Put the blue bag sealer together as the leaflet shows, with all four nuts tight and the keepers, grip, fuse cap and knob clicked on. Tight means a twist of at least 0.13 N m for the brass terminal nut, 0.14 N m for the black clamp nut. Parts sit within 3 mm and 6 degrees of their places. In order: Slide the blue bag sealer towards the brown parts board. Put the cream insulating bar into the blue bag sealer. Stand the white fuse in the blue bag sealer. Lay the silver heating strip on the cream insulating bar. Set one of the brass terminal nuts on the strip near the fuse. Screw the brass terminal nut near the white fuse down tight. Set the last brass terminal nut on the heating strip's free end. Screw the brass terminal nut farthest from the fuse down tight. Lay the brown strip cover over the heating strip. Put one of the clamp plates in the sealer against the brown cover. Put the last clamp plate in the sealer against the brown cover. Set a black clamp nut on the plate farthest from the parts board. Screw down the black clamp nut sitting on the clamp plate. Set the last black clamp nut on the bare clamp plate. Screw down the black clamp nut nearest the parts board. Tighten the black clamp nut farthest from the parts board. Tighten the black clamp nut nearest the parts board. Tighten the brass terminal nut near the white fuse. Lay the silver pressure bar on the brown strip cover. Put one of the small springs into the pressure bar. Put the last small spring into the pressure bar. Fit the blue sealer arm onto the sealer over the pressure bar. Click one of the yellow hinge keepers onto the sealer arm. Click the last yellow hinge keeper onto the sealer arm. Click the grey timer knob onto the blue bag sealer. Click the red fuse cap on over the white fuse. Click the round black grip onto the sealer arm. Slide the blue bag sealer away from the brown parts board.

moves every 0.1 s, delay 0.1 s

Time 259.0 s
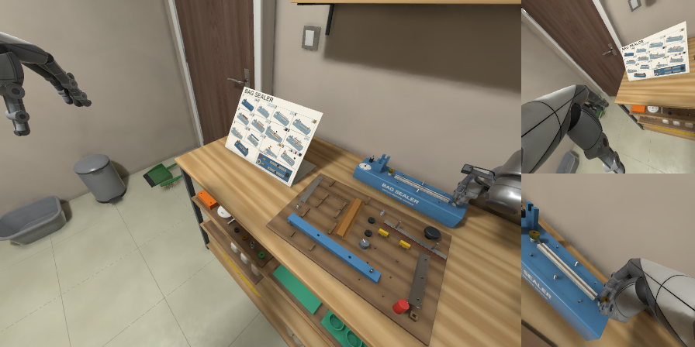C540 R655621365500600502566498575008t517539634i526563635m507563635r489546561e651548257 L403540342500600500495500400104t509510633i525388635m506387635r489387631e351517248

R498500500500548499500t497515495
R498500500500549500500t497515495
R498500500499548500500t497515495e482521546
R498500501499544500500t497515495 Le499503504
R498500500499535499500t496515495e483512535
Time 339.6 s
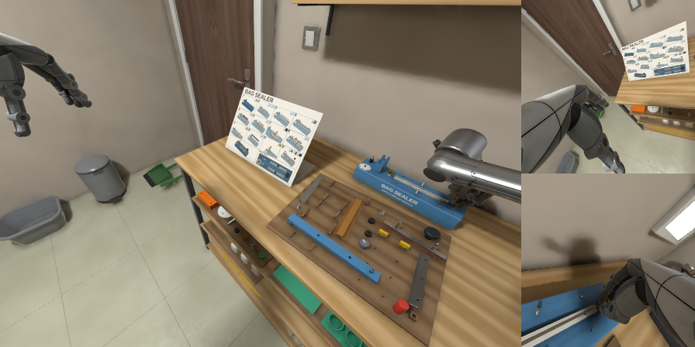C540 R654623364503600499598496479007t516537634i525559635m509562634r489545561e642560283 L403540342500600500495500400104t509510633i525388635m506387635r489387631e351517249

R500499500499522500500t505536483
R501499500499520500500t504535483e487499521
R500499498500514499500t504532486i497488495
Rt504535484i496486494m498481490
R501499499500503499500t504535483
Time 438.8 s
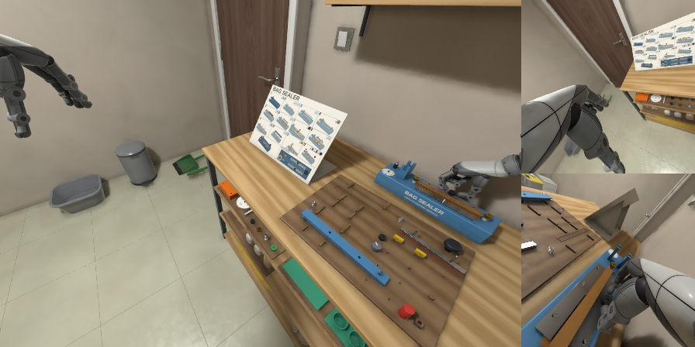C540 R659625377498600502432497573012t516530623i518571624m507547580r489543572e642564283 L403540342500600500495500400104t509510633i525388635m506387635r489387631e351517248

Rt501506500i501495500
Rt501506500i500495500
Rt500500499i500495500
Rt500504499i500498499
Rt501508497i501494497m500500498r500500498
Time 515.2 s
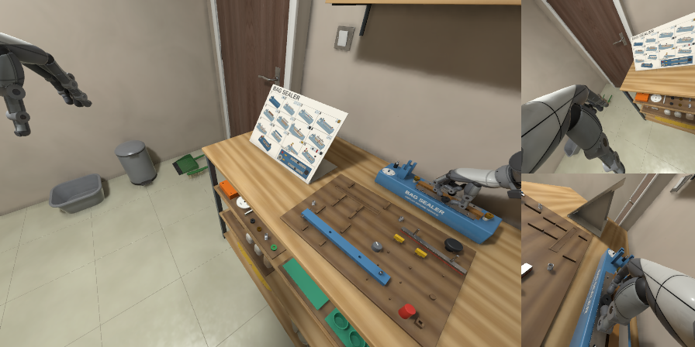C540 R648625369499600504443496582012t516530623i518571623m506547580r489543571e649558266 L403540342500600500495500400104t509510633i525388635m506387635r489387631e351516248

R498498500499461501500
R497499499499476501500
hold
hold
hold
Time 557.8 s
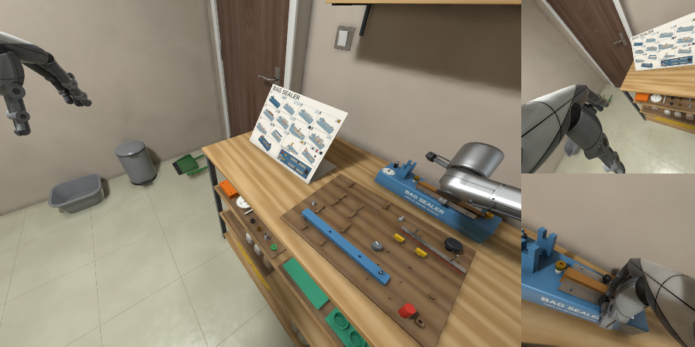C540 R648624368503600502595496531004t517535622i519564623m507547573r489545565e647566273 L404540342500600500495500400104t509510633i525388635m506387635r489387631e351516248

R499502501498533499500
R500502500498515499500
hold
hold
Rt500504499
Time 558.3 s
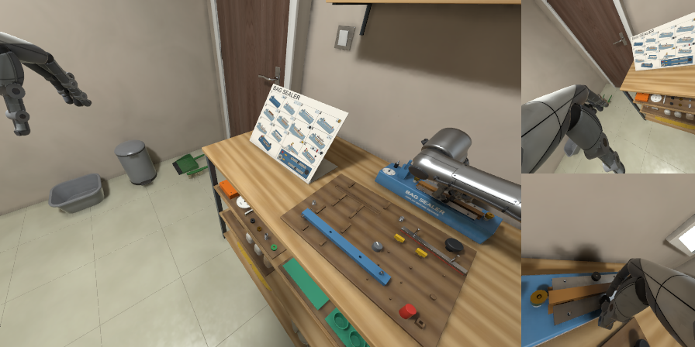C540 R648624368504600499599496483004t517536622i519565623m507547573r489545565e639573285 L404540342500600500495500400104t509510633i525388635m506387635r489387631e352516248

R500502499500499500500t500502500i500499500
R500502499500498500500t500499500i500501500
R500502499500496500500
R501502499500485500500i500501500e508492488
R501501499500472500500t500498500i500502500
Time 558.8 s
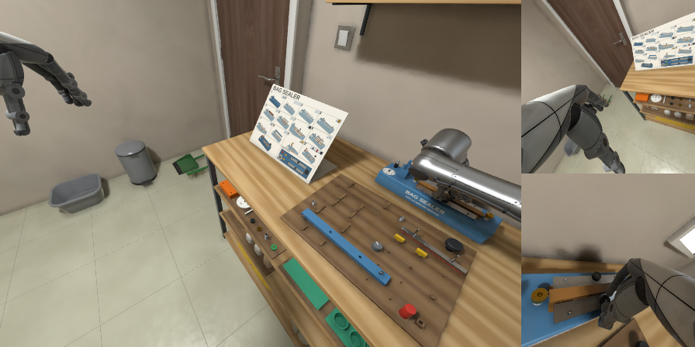C540 R648624368504600499599496487005t517535622i519565623m507547573r489545565e640573284 L404540342500600500495500400104t509510633i525388635m506387635r489387631e351516248

R501499498500460501500t500497500i500503500
R501499498501453501500t499496500i499504500
R501498499501450501500i499502500
R500498499501451501500t500499500i500501500m500500501r500500501e514475463
R500498499501454501500i500501500m500500504r500499503 Le499504504
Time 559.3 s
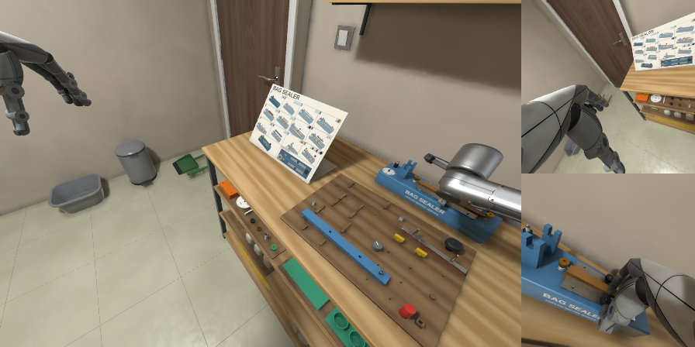C540 R648625368504600501585496553012t516530622i518570623m507547573r489545565e648564268 L403539342500600500495500400104t509510633i525388635m506387635r489387631e351516248

R500498499502461501500m500500505r500499505
R500498500502476501500m500500504
R500497500m500500503r500500503
hold
Ri500500501
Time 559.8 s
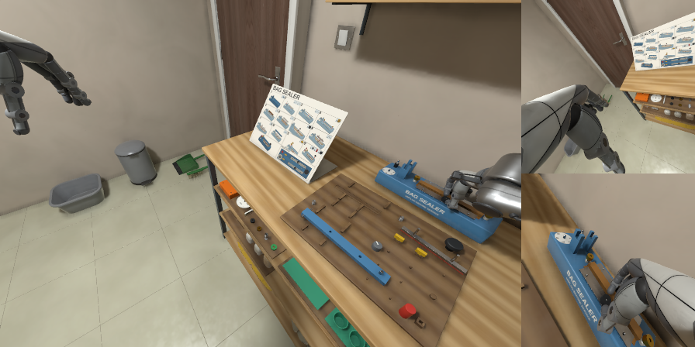C540 R648624368502600503545496589012t516530622i518571623m507547579r489544570e651556258 L403539342500600500495500400104t509510633i525388635m506387635r489387631e351516248

Rt500501501i500499501
Rt500504500i500496500
Ri501495500
Rt501505500i501495500
Ri500499500
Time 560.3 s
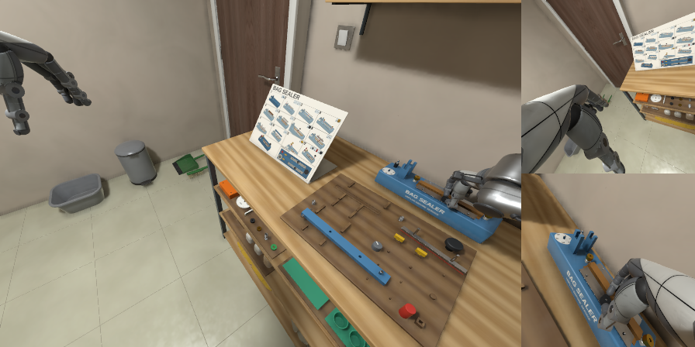C540 R648624368502600504545496589007t517534622i518568624m507547580r489544571e652555257 L403539342500600500495500400104t509510633i525388635m506387635r489387631e351516248

Rt500499500i500498499
Rt500503499i501495498m500500499r500500499
Rt500504498i501494497m500500497r500500497
R499499499500502500500i501494498m500500496
R500499499500514500500t500504499r500500497
R500499500500528500500t500504499m500500497r500501498e496512518
R500500500500540500500r500501498 Le499503503
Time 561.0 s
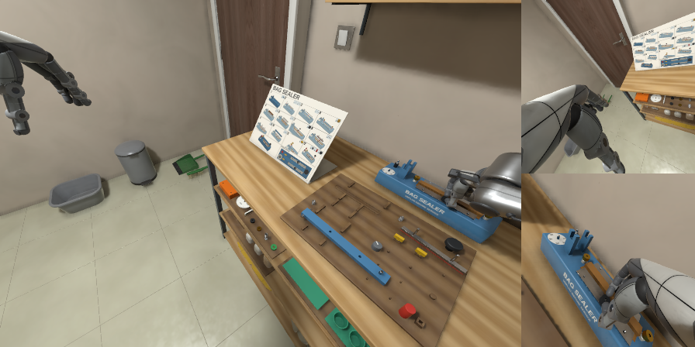C540 R648624368502600503557496582004t517535621i519565623m507547576r489544567e651556258 L403539342500600500495500400104t509510633i525388635m506387635r489387631e351516248

R499501501500547499500t500504499i500497499
R499501500499551499500
R499501500499551499500
R499501501499547499500
R499501501499540499500t500506499i500499500
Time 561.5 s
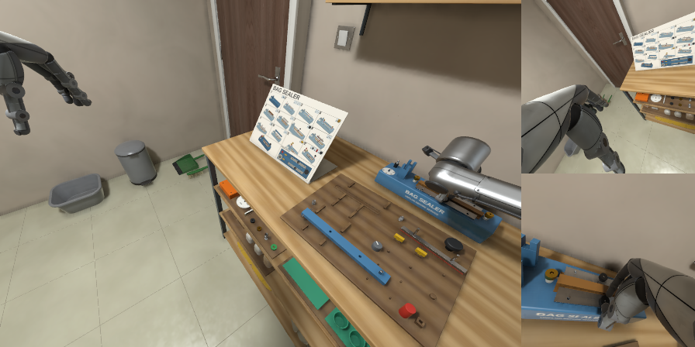C540 R648623368503600501599496513005t517534622i519563623m507547574r489545566e645567276 L404539342500600500495500400104t509510633i525388635m506387635r489387631e351516248

R500501500499525499500
Rt500506499m500500499r500500499
Rt500506498i500497499
Rt500505498
Rt500504499i500498499
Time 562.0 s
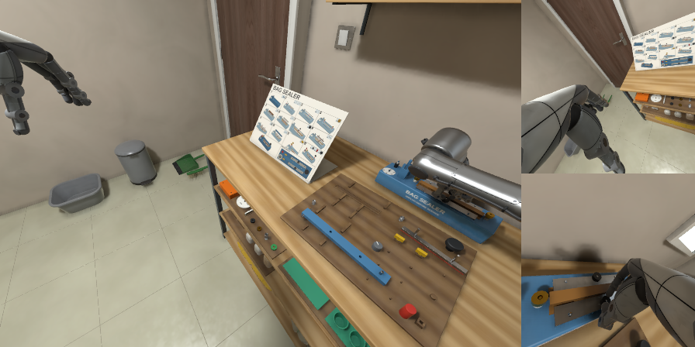C540 R648624368504600500599496484004t517535622i519564623m507547573r489545565e639573285 L404539342500600500495500400104t509510633i525388635m506387635r489387631e351516248

Rt500501500i500499500
Rt500500501i500501500
Rt500499500
Ri500502500
Rt500498500
Rt499496500i499503500
Rt499496500i499503500
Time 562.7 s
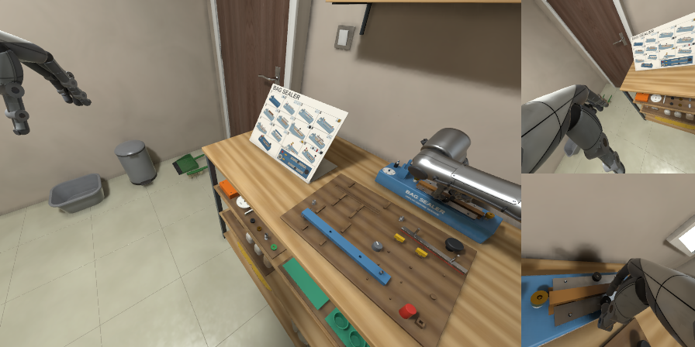C540 R648624368504600499599495484007t517533622i519566623m507547573r489545565e639573285 L404539342500600500495500400104t509510633i525388635m506387635r489387631e351516248

hold
Rt500499500i500502500m500500503r500499503
Ri500502500m500500505r500499505
Rt500501500m499500505r500499505
Rm499500504
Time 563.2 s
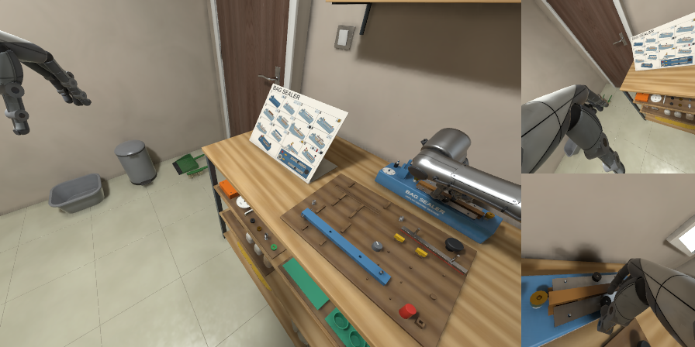C540 R648624368504600499599495484013t516530622i518571623m507547577r489543569e639573285 L404539342500600500495500400104t509510633i525388635m506387635r489387631e351516248

hold
R500498499r500500501
R500493499
R500488499
R500485499e501489502
R500485499e501486503
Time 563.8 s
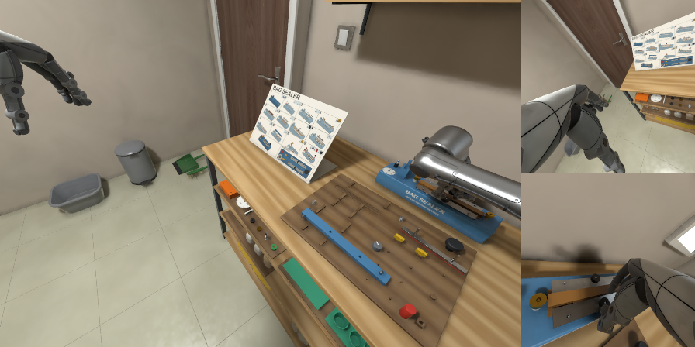C540 R648622368504600499599495484012t516530622i518571623m506547580r489543571e639572285 L404539342500600500495500400104t509510633i525388635m506387635r489387631e351516247

R500490499
hold
hold
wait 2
Rt500499501i500502502m500500501
Rt498493507i499511509m500501510
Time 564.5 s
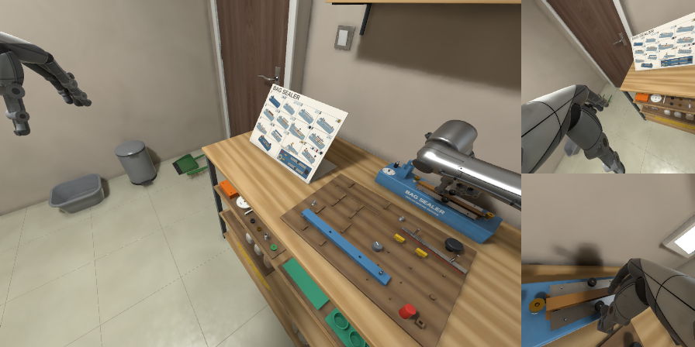C540 R648618368504600499599495484012t516530622i518571623m506547580r489543571e640568285 L404540342500600500495500400104t509510633i525388635m506387635r489387631e351515247

Rt495479512i501524512m499515537
Rt494467510i503530509m499539550
Rt495470503i505523502m500561538
Ri506511500m502550516
Rt499492498i505506498
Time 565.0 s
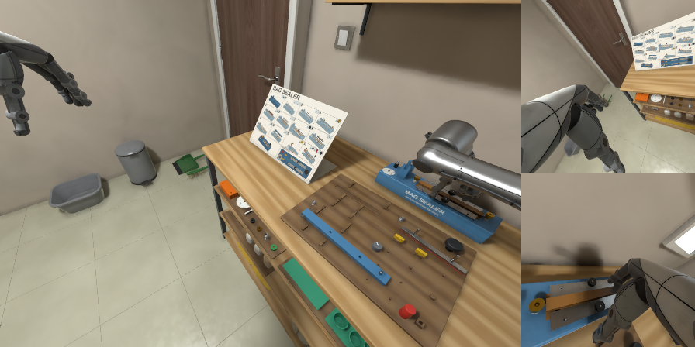C540 R648618368504600499599495484090t509495634i522607636m506597635r489543571e640568285 L404540342500600500495500400104t509510633i525388635m506387635r489387631e351515247

hold
Rm500502499
R499496499500497500500t501506501i500495501m500497500
R499492499500491500500t502510501i500491501m500493500
R500490499500483500500t502512501i500489501m500490500
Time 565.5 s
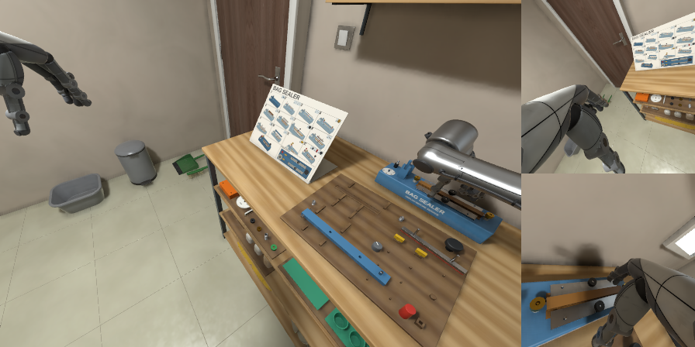C540 R648618368505600499599495487099t509494634i525608635m507610636r489543571e640568285 L404540342500600500495500400104t509510633i525388635m506387635r489387631e351515247

R500492499500475500500t502511500i500490500m500490500
R500494498500470501500t502510500i500490500m500490500
R500496498500468501500t502510500i500490500m500490500
R500496499501468500500t502510500i500490500m500490500e513481470
R499497499501467500500t502510500i500490500m500489500e511483473
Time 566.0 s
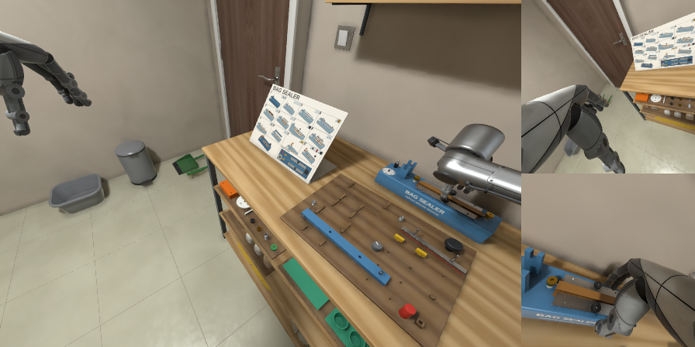C540 R648615368504600500594496534064t512512634i526591636m507593636r489543571e646562274 L404540342500600500495500400104t509510633i525388635m506387635r489387631e351515247

R499498499501467501500t502509500i500490500m500489500
R500498498501467501500t501509501i500489500m500489500
R501499498501468501500t501509501i500489500m500490500
R501499499500468501500t501508500i500494500m500494500
R500500499500468501500t501503500i500496500m500494500
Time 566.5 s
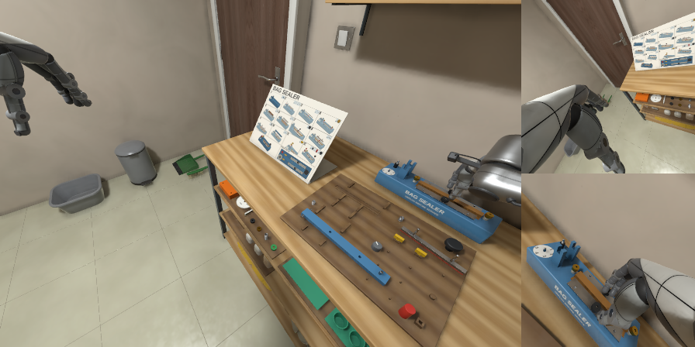C540 R648614369503600502555496584030t515528635i526573636m507575636r489543571e651552259 L403540342500600500495500400104t509510633i525388635m506387635r489387631e351515248

R500499499501467501500t500502499i500497499m500499499
R500500499501467501500t500506499i500496499m500497499r500500499
R501499499501468501500t500501500i500500499m500498500r500501500
R500500499500468501500i500501500r500500501
R501500499500468500500r500500501
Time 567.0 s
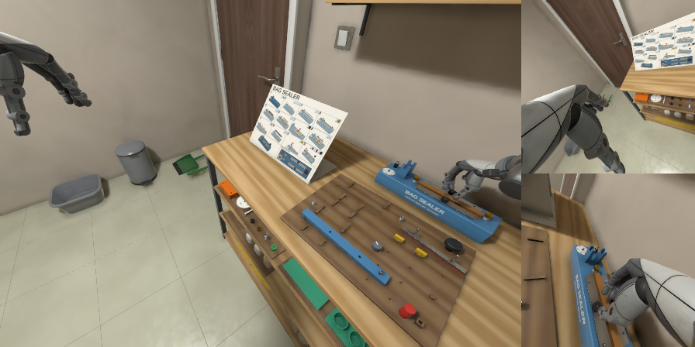C540 R648615369501600503505497600023t515532634i526570635m507571635r489544571e652547255 L403540342500600500495500400104t509510633i525388635m506387635r489387631e351515248

R500501500500468500500
R500501500500468501500
R499501500500468501500
R499501499500467501500
R499502499500467501500e492520531
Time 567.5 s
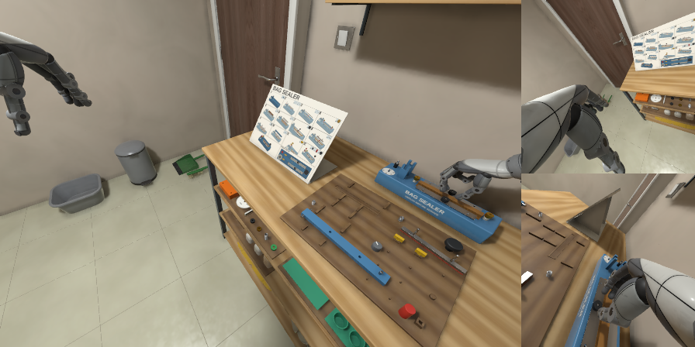C540 R648616369499600504444496583024t515530634i526571635m507571635r489543572e650552263 L403540342500600500495500400104t509510633i525388635m506387635r489387631e351515247

R499503500499468501500 Le498506505
R498504500499472500500
R498505499499478500500
R499504499499486500500
hold
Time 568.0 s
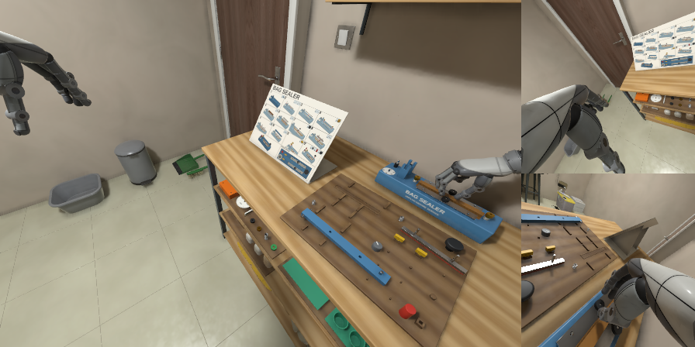C540 R648618369497600503415496553024t515530634i526571635m507571635r489543572e646559274 L403540342500600500495500400104t509510633i525388635m506387635r489387631e351516247

R499500498499498500500
hold
hold
R499503499
R498507498499500500500
